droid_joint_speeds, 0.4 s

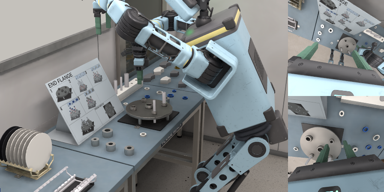R joints 124 36 -99 115 -86 82 -110, 437 -130 159, -1 1 -100, 15 -99 -1, 45. L joints 149 21 -86 68 -66 115 -127, 520 141 481, 0 0 -100, 0 -100 0, 110. Torso joints 403. Base. Camera -121 1867 908, 24 -90 -37, -97 -26 -1

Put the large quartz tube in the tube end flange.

[0.01, 0.36, -0.06, -0.41, 0.01, -0.01, -0.77, 0.59, 0.01, -0.01, 0.00, -0.01, 0.00, 0.01, 0.00, 0.00, -0.005, 0.000, 0.000, 0.000]
